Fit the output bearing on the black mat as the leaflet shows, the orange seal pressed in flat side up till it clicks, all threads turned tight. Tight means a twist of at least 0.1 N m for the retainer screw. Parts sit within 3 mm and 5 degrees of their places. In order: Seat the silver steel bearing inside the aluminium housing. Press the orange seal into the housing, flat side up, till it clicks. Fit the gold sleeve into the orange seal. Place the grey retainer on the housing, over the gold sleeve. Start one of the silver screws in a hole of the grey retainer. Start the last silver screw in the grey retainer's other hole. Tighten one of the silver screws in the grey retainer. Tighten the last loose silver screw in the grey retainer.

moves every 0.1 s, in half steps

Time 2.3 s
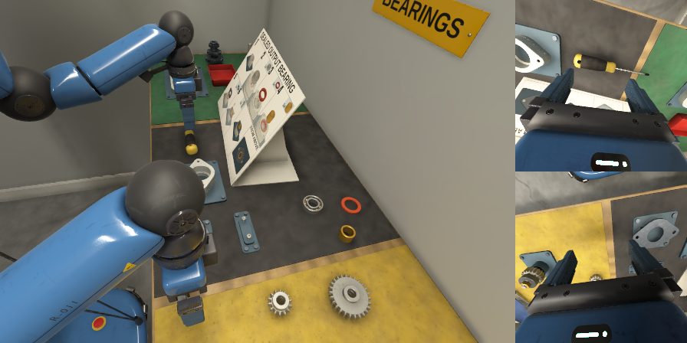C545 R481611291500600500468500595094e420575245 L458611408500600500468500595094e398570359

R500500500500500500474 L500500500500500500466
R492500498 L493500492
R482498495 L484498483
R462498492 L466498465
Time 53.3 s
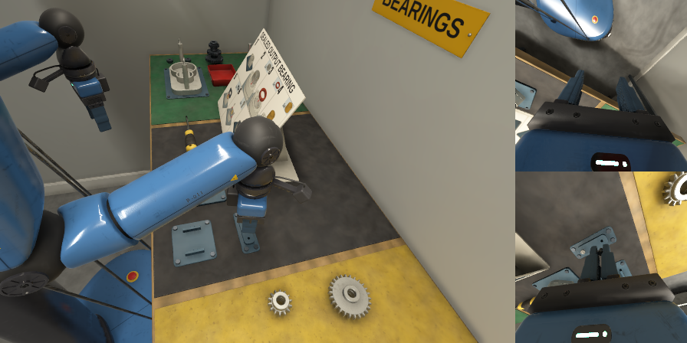C545 R505619327500600500498500400010e437577287 L403612396500600500435500576060e343564345

R462488530500478500500
R449496542500470500500
R440498550500466500500
R434500552501464502500
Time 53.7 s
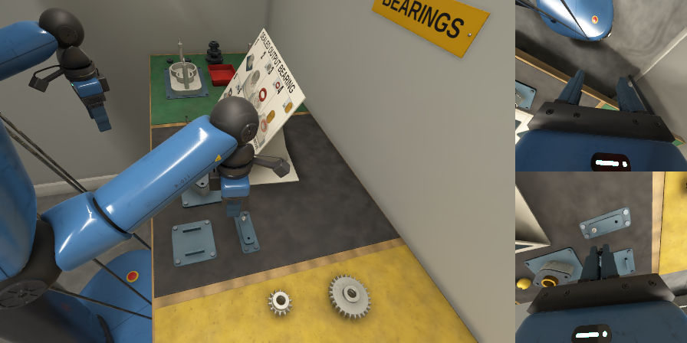C545 R494617335501600500519499402010e437576283 L403612396500600500435500576060e343564345

R432502553501464502500
R434500555501464502500
R434500555501464502500
R435500553501464502500
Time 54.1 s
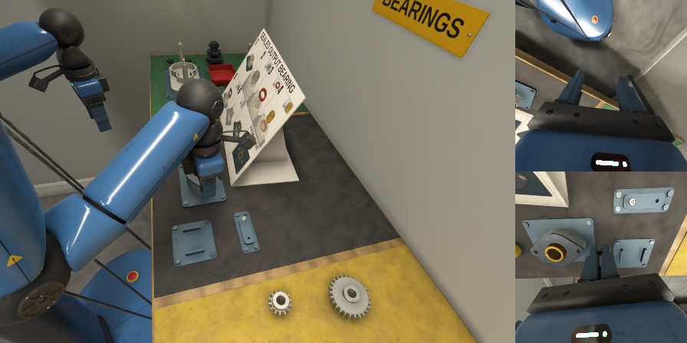C545 R479617347501600500546500411010e441576279 L403612396500600500435500576060e343564345

R435500553501464502500
R445500556501464502500
R456500559500464500500
R473500560498464501500
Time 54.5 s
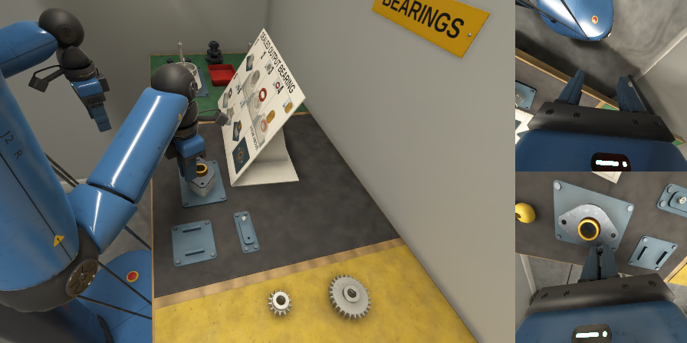C545 R467617360501600500569499427010e446577284 L403612396500600500435500576060e343564345

R491500563500464503500
R510500563501466502500
R521500558502468499500
R521498543500476500500
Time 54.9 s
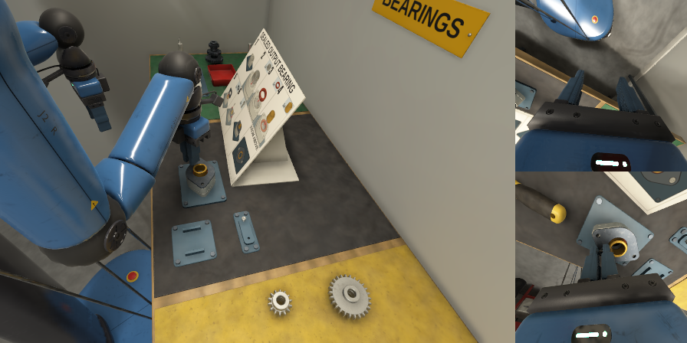C545 R468618373500600500586500448010e450578298 L403612396500600500435500576060e343564345

R515498527500486500500
R509498513
R503500503502498499500
hold
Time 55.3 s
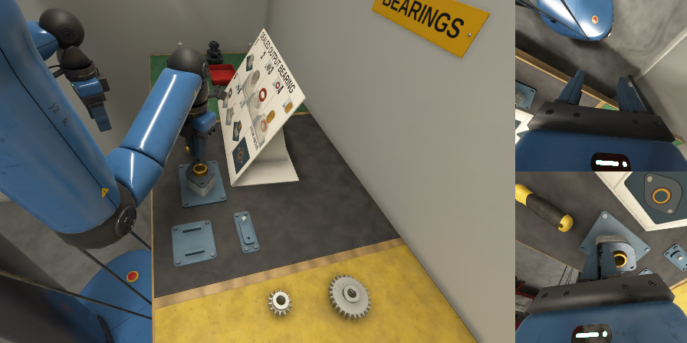C545 R470618377500600500589500454010e451578302 L403612396500600500435500576060e343564345

hold
hold
R500502500
R500506500
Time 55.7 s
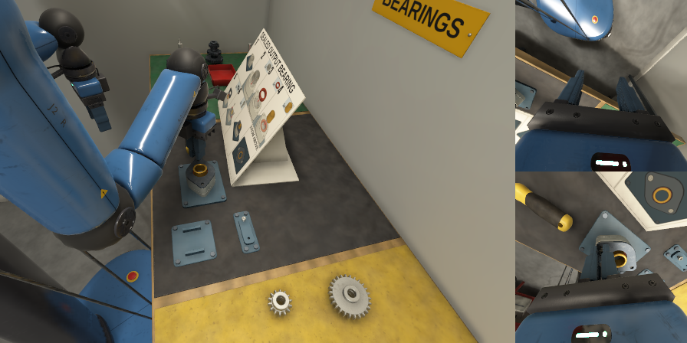C545 R470618377501600500589500454010e451578301 L403612396500600500435500576060e343564345

R500510500
R499510498
R499508498
R500508500
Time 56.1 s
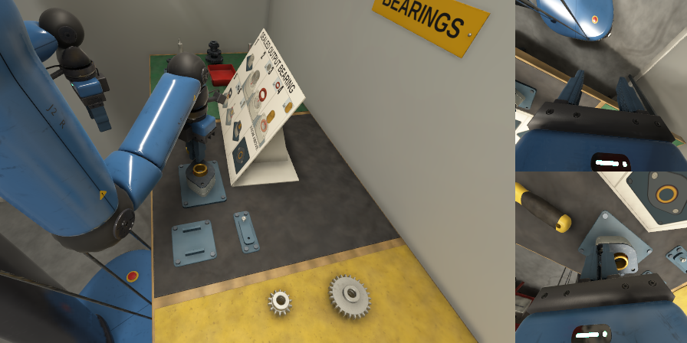C545 R470620377501600500589500454010e451578301 L403612396500600500435500576060e343564345

R500508500
R500506500
R500504500
hold
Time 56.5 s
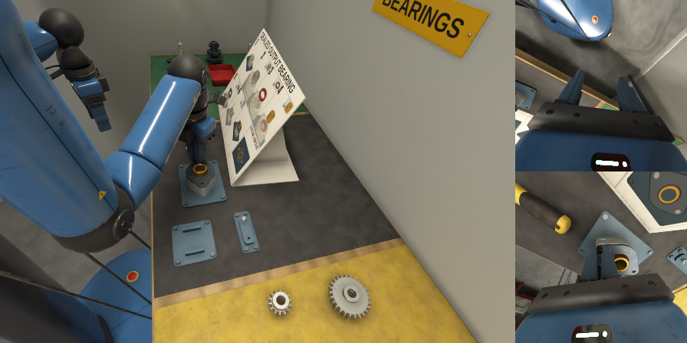C545 R470621377501600500589500454010e451578301 L403612396500600500435500576060e343564345

hold
R500504500500550503500
R500504500501600502500
R500504500500614500500
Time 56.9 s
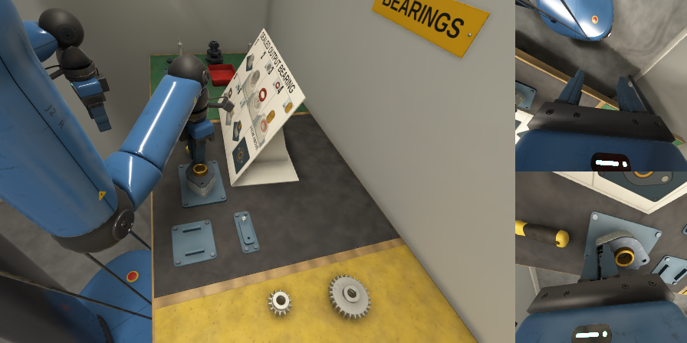C545 R470621377500600501558500418010e451578301 L403612396500600500435500576060e343564345

R500502500500616500500
R502502499500618500500
R502502499498618501500
R500502497498618501500
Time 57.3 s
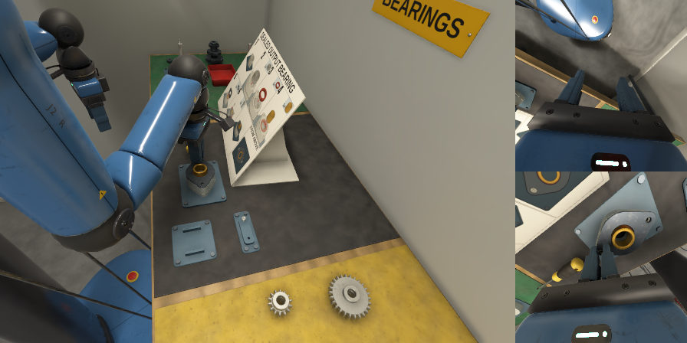C545 R470621377500600500472500404010e451578301 L403612396500600500435500576060e343564345

R500502497500618500500
R500502497500616500500
R500502497498616501500
R500502497498616501500
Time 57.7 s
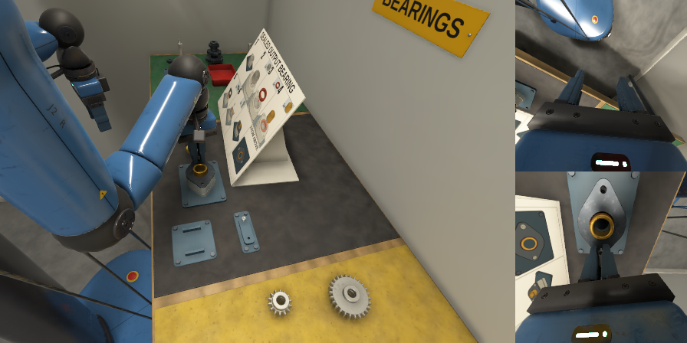C545 R470621377500600501408500462010e451578301 L403612396500600500435500576060e343564345

R500502497498616501500
R499502496498616501500
R499502496498616501500
R499502496498616501500
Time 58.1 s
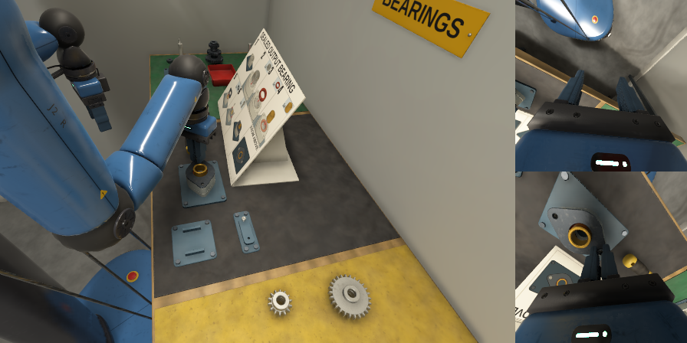C545 R470621377500600500413500549010e451578301 L403612396500600500435500576060e343564345

R499502496498616501500
R497502497500616500500
R497502497500618500500
R497502497500616503500
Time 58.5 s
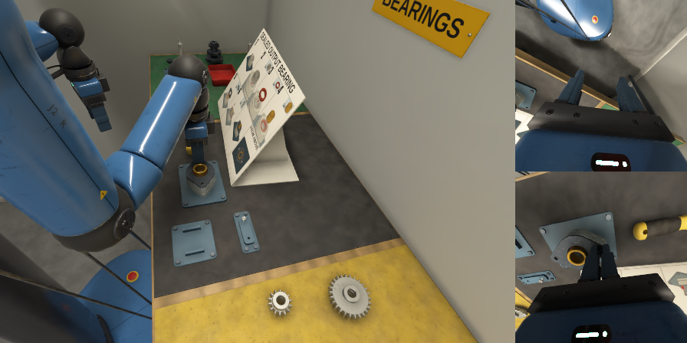C545 R470621377500600500484500599010e451578301 L403612396500600500435500576060e343564345

R497502497500608503510
R497502497500566500507
R497502497500522500500
hold
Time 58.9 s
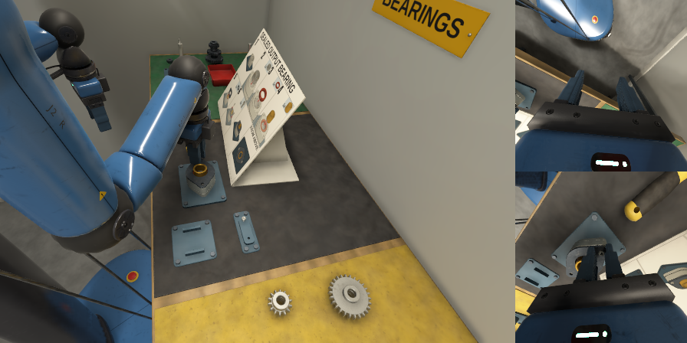C545 R470621377500600500524500597020e451578301 L403612396500600500435500576060e343564345

hold
hold
hold
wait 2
R500482500
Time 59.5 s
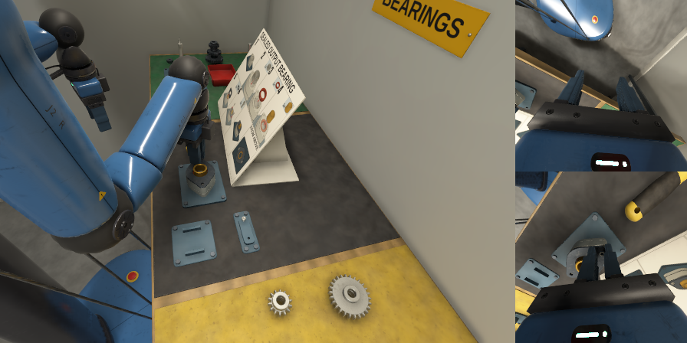C545 R470621377500600500524500597017e451578300 L403612396500600500435500576060e343564345

R502468499500500500508
R509476489500492500500
R519492476500484500500
R531500463500476500500
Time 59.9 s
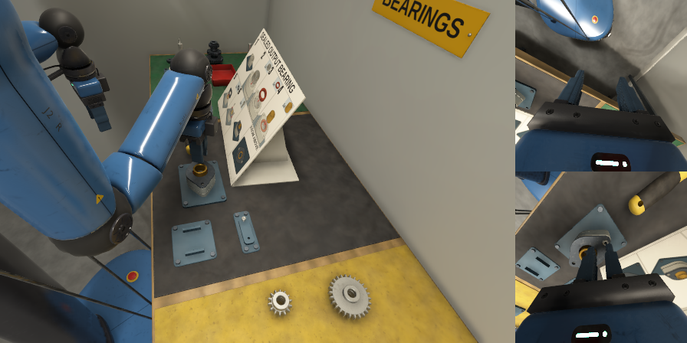C545 R473617373500600500515500599024e451578299 L403612396500600500435500576060e343564345

R540500452500468500500
R542500448499464498500
R542502448499464498500
R542504448500464500500
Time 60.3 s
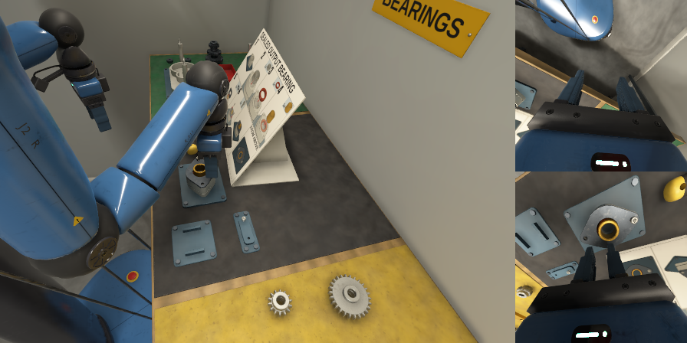C545 R483617362500600500488500599025e448578293 L403612396500600500435500576060e343564345

R542504448500464500500
R542508448499466498500
R543510449499466498500
R544512446499464498500
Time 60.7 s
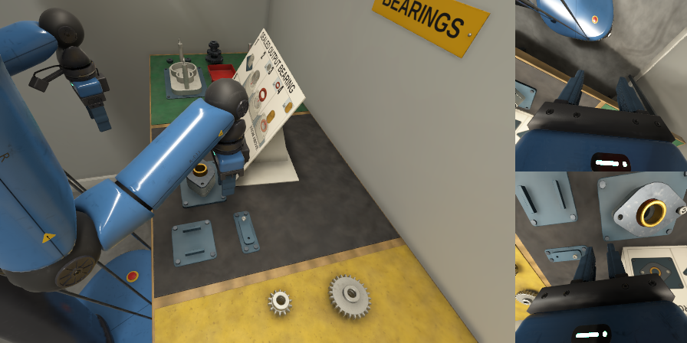C545 R492619350500600500462500593025e445578288 L403612396500600500435500576060e343564345

R542514448499464498500
R541516449499466498500
R537516454500468500500
R528510468500476500500
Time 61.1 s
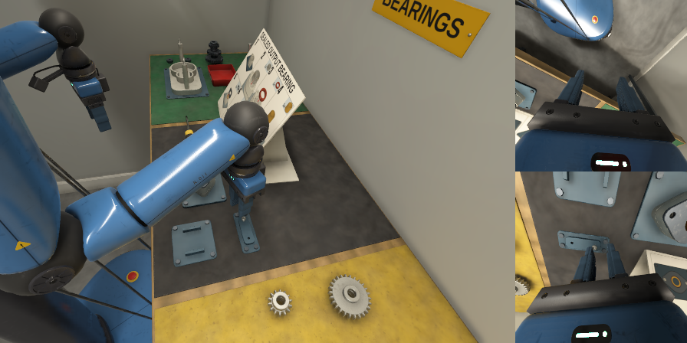C545 R501623339499600500440499580025e441577287 L403612396500600500435500576060e343564345

R517506480499486498500
R508504491
hold
hold
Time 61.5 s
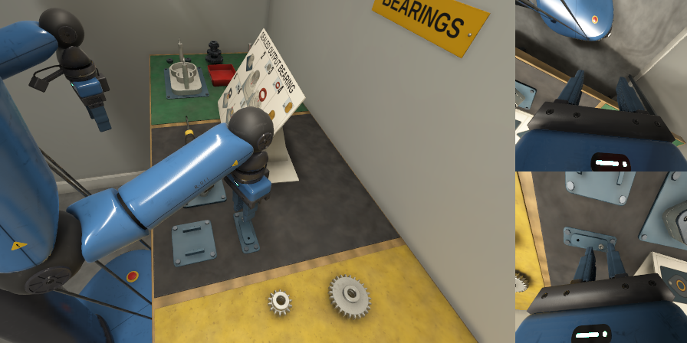C545 R502623337500600500437500578025e441577288 L403612396500600500435500576060e343564345

R500512500
R500526500
R500528500
R500524500
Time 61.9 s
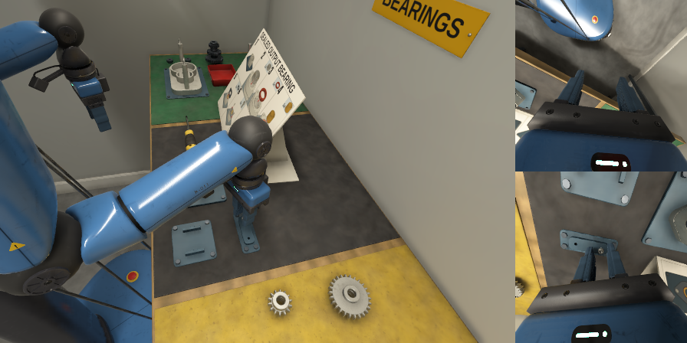C545 R502628337500600500437500578025e441577287 L403612396500600500435500576060e343564345

R500514500
hold
R500500500
R500500500500500500476
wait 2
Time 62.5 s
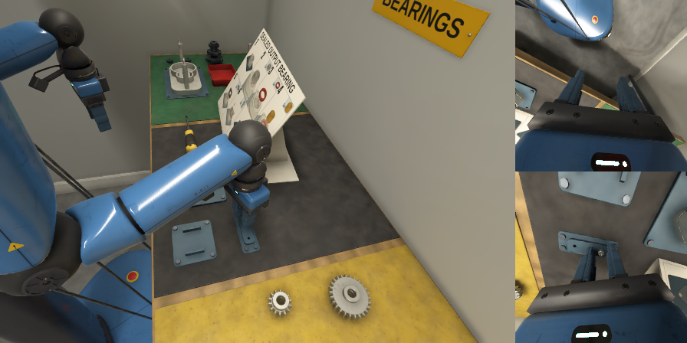C545 R502630337500600500437500578025e440577287 L403612396500600500435500576060e343564345

hold
hold
hold
hold
hold
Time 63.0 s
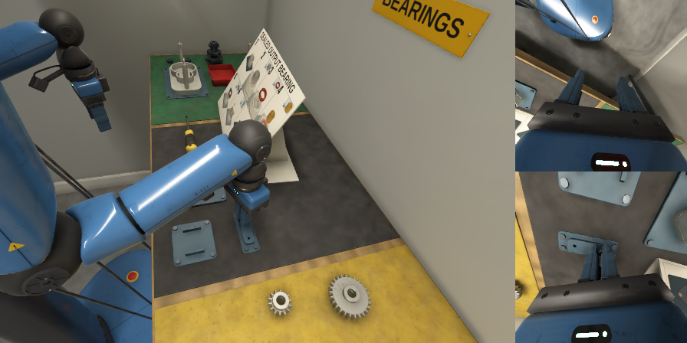C545 R502630337500600500437500578010e440577287 L403612396500600500435500576060e343564345

R500492500
R500482500
R500474500
R500466500
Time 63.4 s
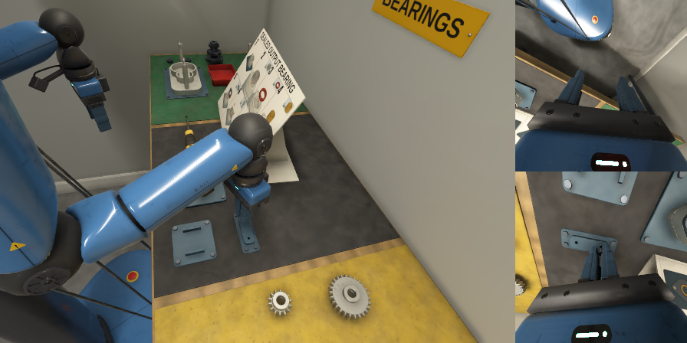C545 R502625337500600500437500578010e441577287 L403612396500600500435500576060e343564345

R497458503500498500500
R495456504500496500500
R494470505500490500500
R492486507500484500500
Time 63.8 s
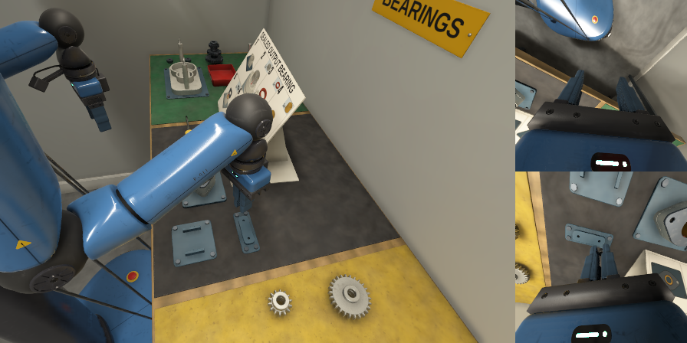C545 R501618338500600500433500574010e442577288 L403612396500600500435500576060e343564345

R488496508500476500500
R485500510500472500500
R481500514500468500500
R479498516501464502500
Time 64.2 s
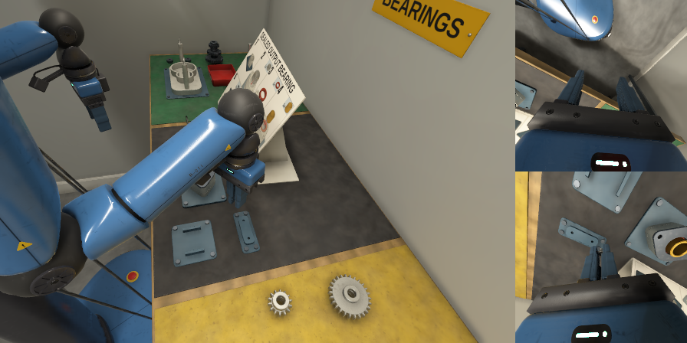C545 R497617341500600500418501557010e442577287 L403612396500600500435500576060e343564345

R479500516501464502500
R478500517500464500500
R476500515500464500500
R478500514500462500500
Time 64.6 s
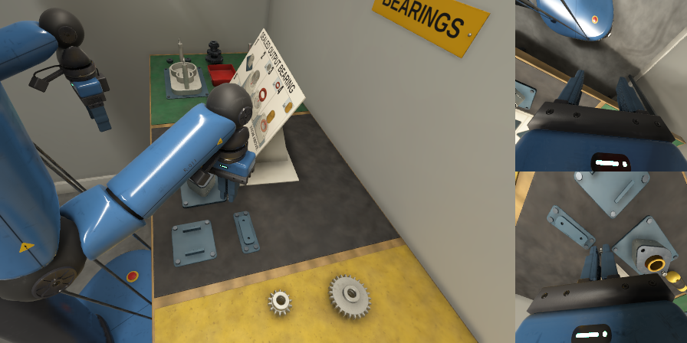C545 R492617344500600500405500531010e442577286 L403612396500600500435500576060e343564345

R479500516500462500500
R478500517500464500500
R478500517501464502500
R479498516501464502500
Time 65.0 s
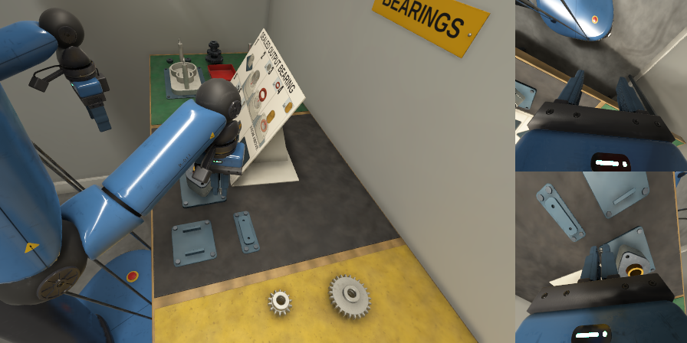C545 R488617348500600500400500502010e442577285 L403612396500600500435500576060e343564345

R479498516500464500500
R478500517500464500500
R476500515500464500500
R478500514500464500500
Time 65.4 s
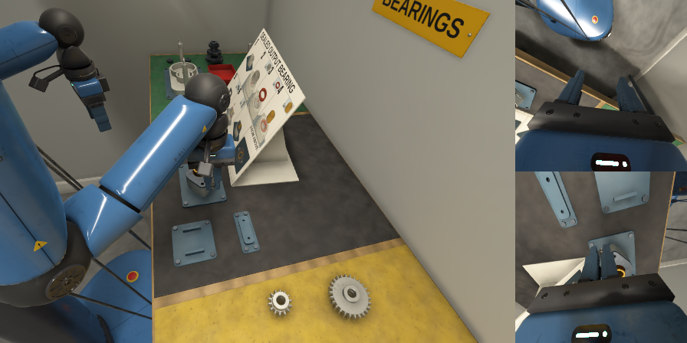C545 R482617352500600500403500474010e443577284 L403612396500600500435500576060e343564345

R479500516500464500500
R478500517500464500500
R479500516501464502500
R482498513501468502500
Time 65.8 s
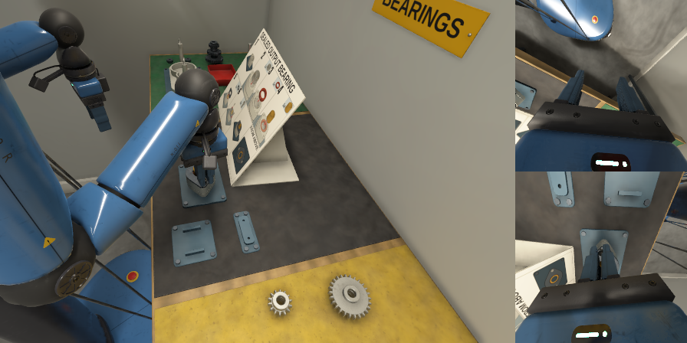C545 R478617355500600500414500448010e444577284 L403612396500600500435500576060e343564345

R485498510500476500500
R490500506500486500500
R495500504500494500500
R500500500500498500500
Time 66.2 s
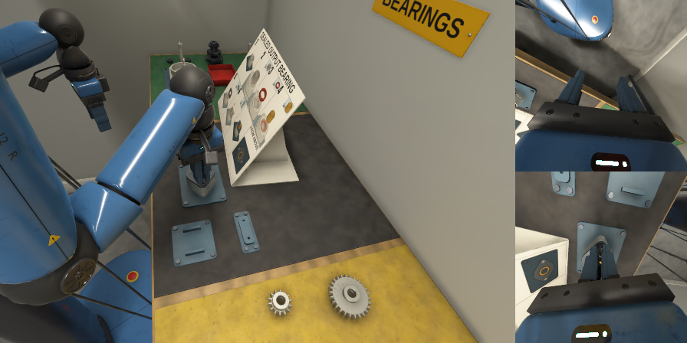C545 R476617356500600500420500440010e445577285 L403612396500600500435500576060e343564345

hold
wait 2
R500502500
R501506502
R501510502
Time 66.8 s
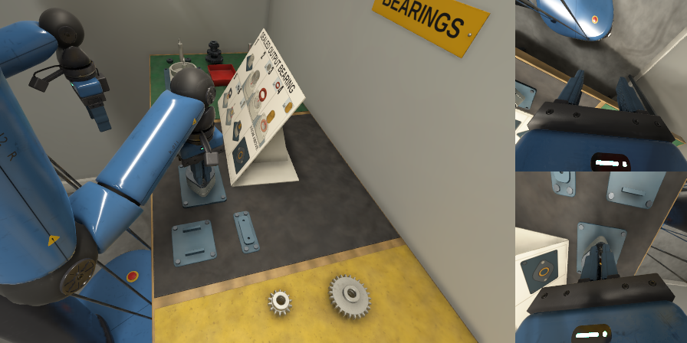C545 R476618356500600500420500440010e445577285 L403612396500600500435500576060e343564345

R500510500
R499508498
R500508500
R500508500
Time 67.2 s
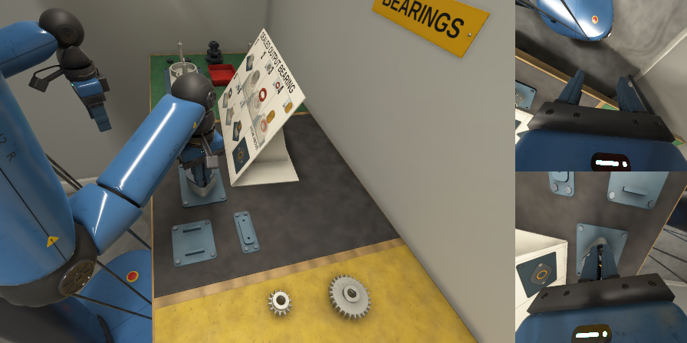C545 R476620356500600500420500440010e445577284 L403612396500600500435500576060e343564345

R500506500
R500504500
hold
hold
R500502500500548500500
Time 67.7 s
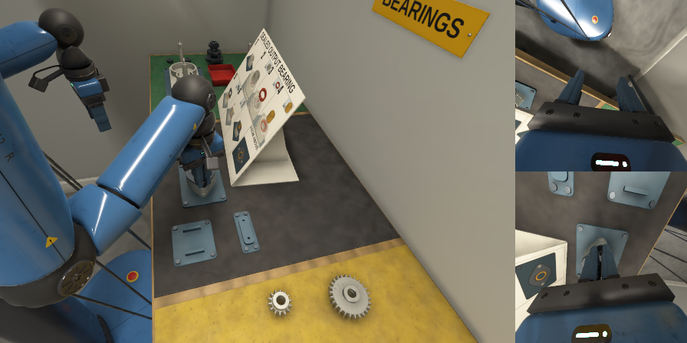C545 R476621356500600500420500440010e445577284 L403612396500600500435500576060e343564345

R500502500500598500500
R500502500500614500500
R500502500500616500500
R500502500500616500500
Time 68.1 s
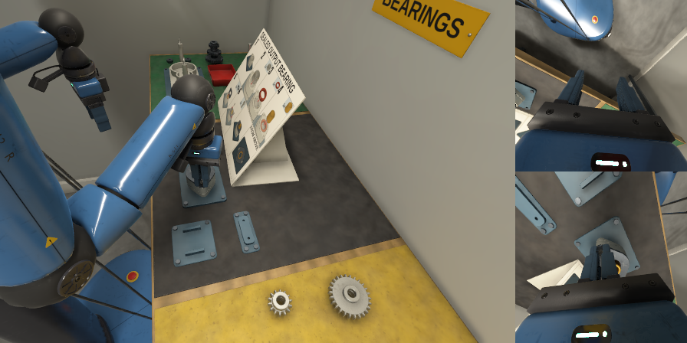C545 R476621356501600500401500517010e445577284 L403612396500600500435500576060e343564345

R500502500500614500500
R502502499500614500500
R502502499500616500500
R502502499500616500500
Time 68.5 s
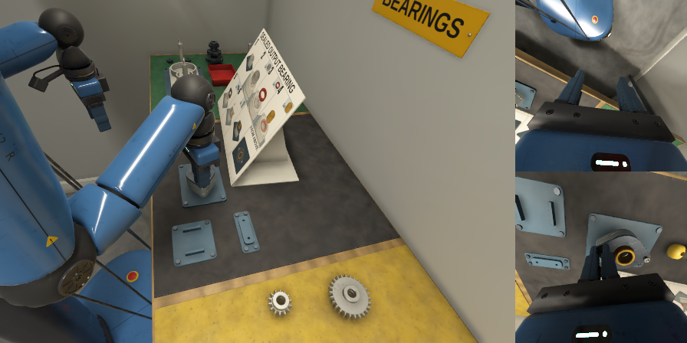C545 R476621356500600500450500586010e445577284 L403612396500600500435500576060e343564345

R502502499500616500500
R502502499500616500500
R502502499500616500500
R502502499500616500500
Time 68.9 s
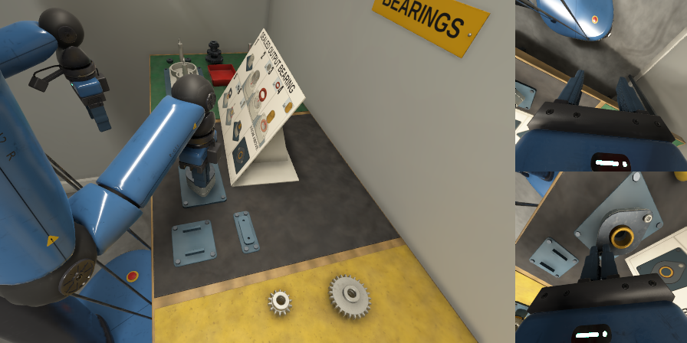C545 R476621357500600500535500594010e445577284 L403612396500600500435500576060e343564345

R502502499500616500500
R502502499500616500500
R502502499500616500500
R500502497500616500500
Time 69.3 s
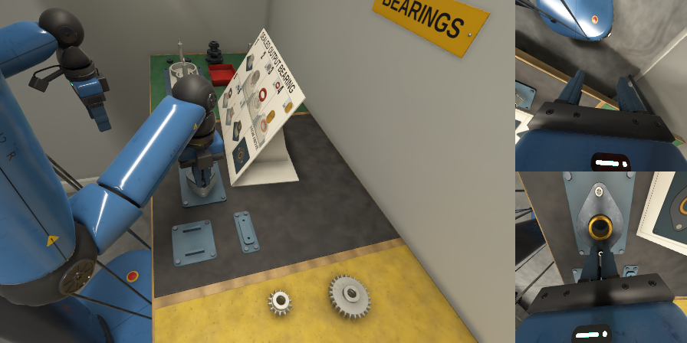C545 R476621357500600500595500532010e445577285 L403612396500600500435500576060e343564345

R500502497500608500510
R500502497500566500507
R500502497500522500500
hold
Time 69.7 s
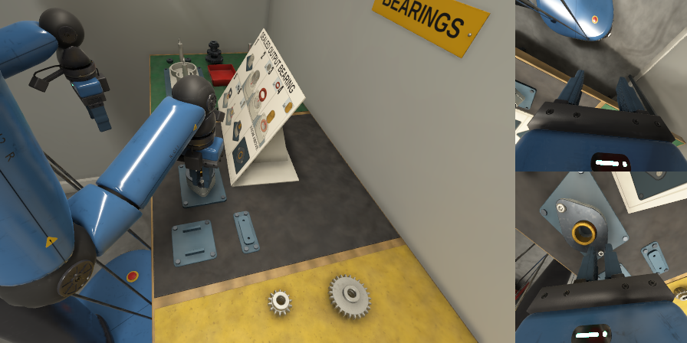C545 R476621356500600501598500481020e445577284 L403612396500600500435500576060e343564345

hold
hold
hold
hold
R500500500500450500500
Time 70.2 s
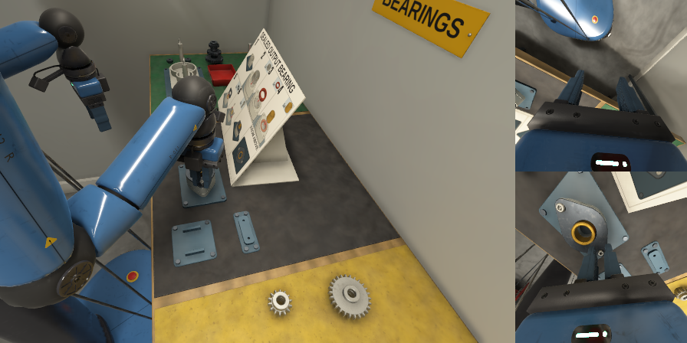C545 R476621356500600501599500487017e445577284 L403612396500600500435500576060e343564345

R500498500500400500500
R500498500500386500500
R500500500500384500500
R500500500499384498500
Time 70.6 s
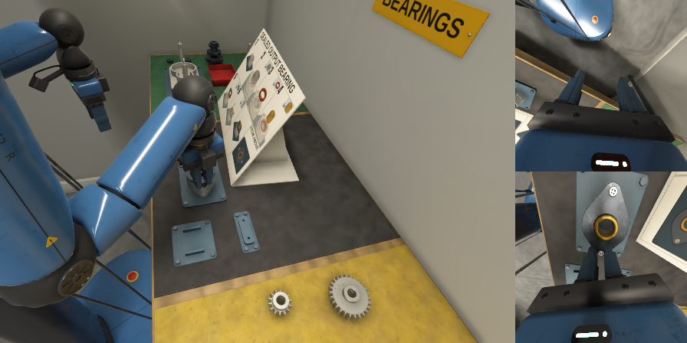C545 R476621356500600500573500568017e445577284 L403612396500600500435500576060e343564345

R500500500500384500500
R500498500500384500500
R500498500500384500500
R499500498500384500500
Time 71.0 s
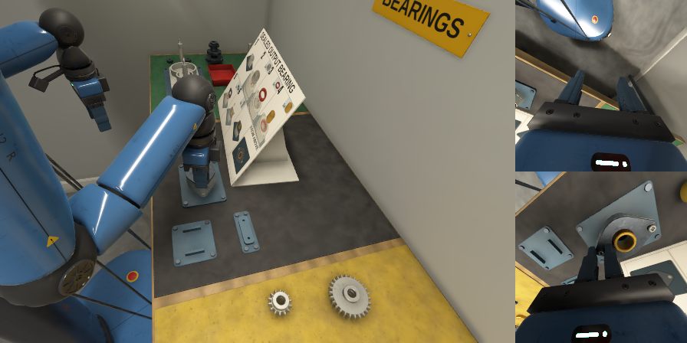C545 R476621356500600500493500600017e445577284 L403612396500600500435500576060e343564345

R500500500500384500500
R500500500500382500500
R500500500500384500500
R500500500500384500500
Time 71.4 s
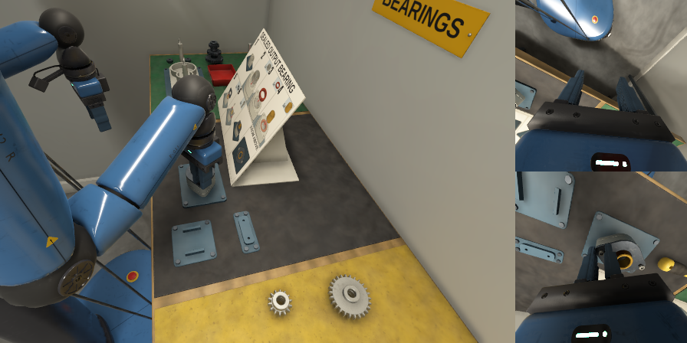C545 R476621356500600500417500556017e445577284 L403612396500600500435500576060e343564345

R500498500500384500500
R500498500500384500500
R500500500500384500500
R500500500500384500500
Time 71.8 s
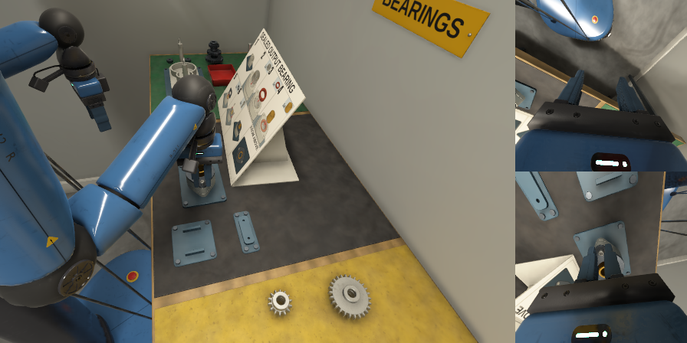C545 R476621356500600500404500471017e445577284 L403612396500600500435500576060e343564345

R500500500500384500500
R500498500500384500500
R500498500500384500500
R500500500502384499500
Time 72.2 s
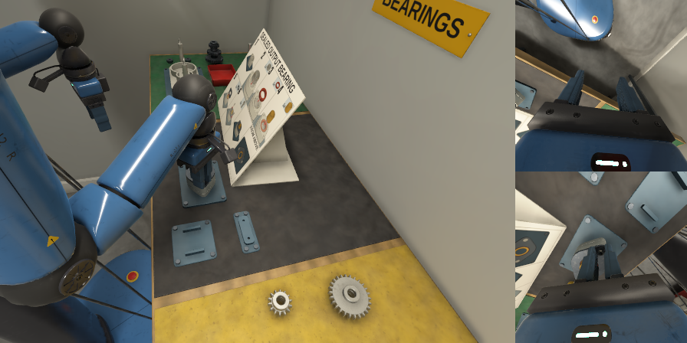C545 R476621356500600500463500407017e445577285 L403612396500600500435500576060e343564345

R500500500502384499500
R502500499500384500500
R500498500500384500500
R500498500500384500500
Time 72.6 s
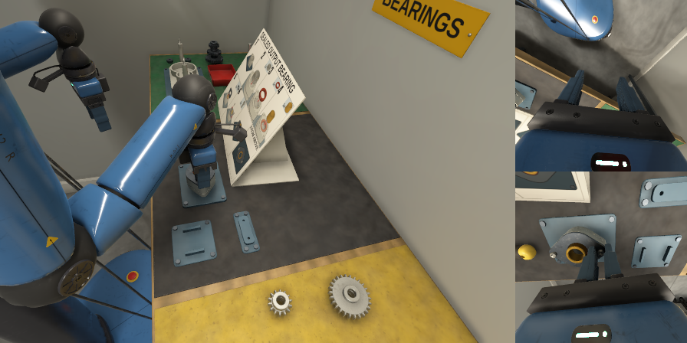C545 R476621356500600500550500413017e445577284 L403612396500600500435500576060e343564345

R500500500500392500484
R500500500500434500500
R500500500500478500500
R500500500500496500500
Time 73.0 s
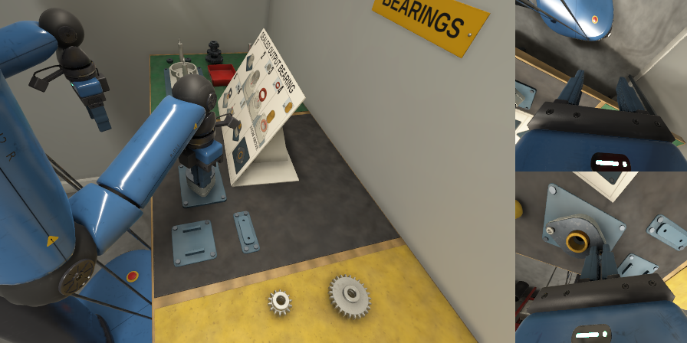C545 R476621356500600500580500441010e445577285 L403612396500600500435500576060e343564345

hold
hold
R502500499500508500500
R502500499500546500500
R502500499500588500500
